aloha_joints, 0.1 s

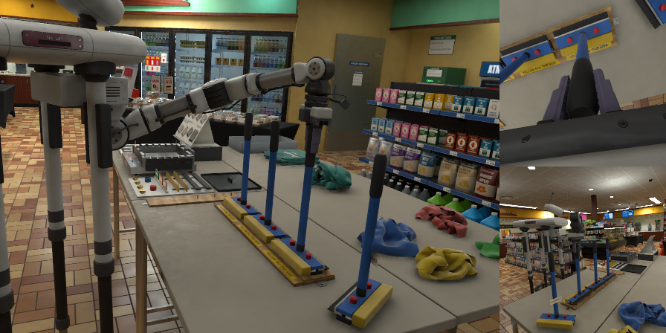R joints 31 112 89 53 72 104 -56, 561 -545 372, -1 1 -100, -50 -87 0, 29. Torso joints 680. Base. Camera -419 -1160 583, 73 64 -24, 66 -74 6
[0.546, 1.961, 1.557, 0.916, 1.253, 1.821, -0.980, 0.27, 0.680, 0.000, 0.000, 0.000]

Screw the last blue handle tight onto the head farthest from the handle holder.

[0.545, 1.939, 1.522, 0.917, 1.288, 1.834, -0.435, 0.00, 0.680, 0.000, 0.000, 0.000]
